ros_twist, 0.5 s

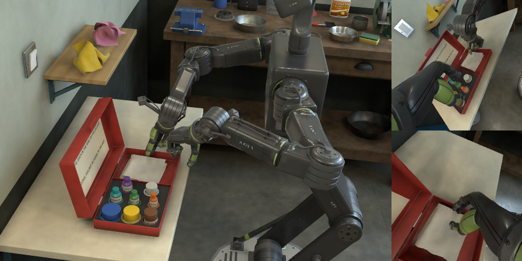R 482 96 898, 36 31 -88, -2 -94 -34, 28, tips 14 25 124, 24 68 125, 6 68 125, -10 40 66, -21 40 59. L 339 337 1054, 8 -6 -100, -78 62 -10, 40, tips 15 -19 124, 24 -74 125, 6 -75 125, -10 -40 66, -22 -39 60. Base. Camera 210 1626 1965, 6 -84 -53, -99 -10 5

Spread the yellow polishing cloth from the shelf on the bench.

right_twist: {linear: {x: -0.005, y: -0.044, z: 0.039}, angular: {x: 0.00, y: 0.00, z: 0.00}}
right_gripper: {position: 0.029}
right_thumb: {thumb_x: 0.000, thumb_y: 0.000, thumb_z: 0.000}
right_index: {index_x: 0.000, index_y: 0.002, index_z: 0.000}
right_middle: {middle_x: 0.000, middle_y: 0.000, middle_z: 0.000}
right_ring: {ring_x: 0.000, ring_y: 0.000, ring_z: 0.000}
right_little: {little_x: 0.000, little_y: 0.000, little_z: 0.000}
left_twist: {linear: {x: 0.000, y: 0.000, z: 0.000}, angular: {x: 0.00, y: 0.00, z: 0.00}}
left_gripper: {position: 0.040}
left_thumb: {thumb_x: 0.000, thumb_y: 0.000, thumb_z: 0.000}
left_index: {index_x: 0.000, index_y: 0.000, index_z: 0.000}
left_middle: {middle_x: 0.000, middle_y: 0.000, middle_z: 0.000}
left_ring: {ring_x: 0.000, ring_y: 0.000, ring_z: 0.000}
left_little: {little_x: 0.000, little_y: 0.000, little_z: 0.000}
cmd_vel: {linear: {x: 0.000, y: 0.000}, angular: {z: 0.000}}
